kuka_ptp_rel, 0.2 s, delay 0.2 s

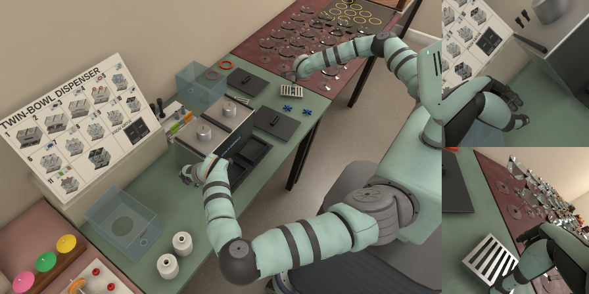R joints 79 62 -97 79 78 -78 132, 583 -403 855, 0 0 -100, 51 -86 0, 57, tips 13 -8 104, 13 86 105, 5 37 62. L joints 62 77 -67 107 68 -65 81, 542 319 923, 0 1 -100, -100 -9 0, 15, tips 13 -25 105, 18 -53 105, 4 -53 105. Torso joints 259. Base. Camera 123 684 1807, 39 -48 -78, -77 -64 1

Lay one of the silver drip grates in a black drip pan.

R: PTP_REL {A1 -1.63, A2 -1.64, A3 0.01, A4 -2.18, A5 -1.46, A6 1.59, A7 -0.08}
L: GRIP(15.1)
